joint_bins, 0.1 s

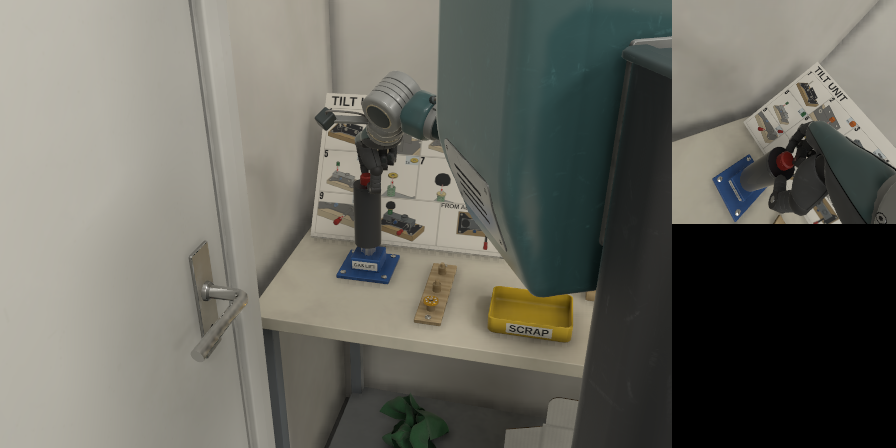R joints 44 0 -45 70 3 -72 44, 668 68 172, 6 0 -100, 100 0 6, 21, tips 16 22 106, 17 72 108, 6 44 74, -10 41 66, -21 39 60. Torso joints 842. Base. Camera -420 280 666, 88 -12 -46, -16 -99 -4

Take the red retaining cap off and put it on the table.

128 128 128 128 128 128 128 38 128 129 128 128 127 128 128 128 128 128 128 128 128 128 128 128 128 128 128
